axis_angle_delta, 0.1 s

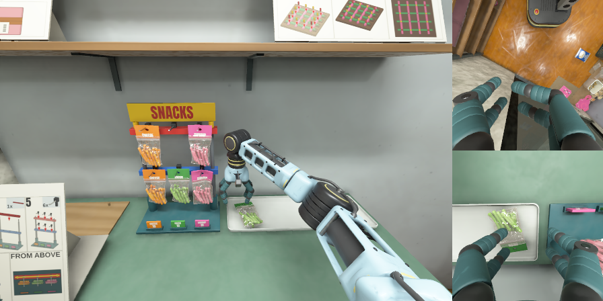R 564 -389 114, -2 1 -100, 54 84 0, 60, tips 18 -38 131, 19 38 131, -19 38 131, -19 -38 131. L 301 522 207, -10 -1 -100, -100 1 10, 18, tips 19 -15 116, 19 -49 131, -19 -43 131, -19 -7 118. Base. Head -34 24. Camera 130 -51 548, 76 -51 -41, -56 -83 0

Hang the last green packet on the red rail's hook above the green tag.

right position: -0.1 -2.3 -3.1; rotation: 0.46 0.89 0.00 4.6; gripper: 6.0; thumb: 0.0 0.0 0.0; index: 0.0 0.0 0.0; middle: 0.0 0.0 0.0; ring: 0.0 -0.1 0.0
left position: 0.0 0.0 0.0; rotation: -0.76 0.65 0.04 0.1; thumb: 0.0 0.0 0.1; index: 0.0 0.0 0.0; middle: 0.0 0.0 0.1; ring: 0.0 0.0 0.0
base: 0.0 0.0 0.0
head: 0.1 0.0
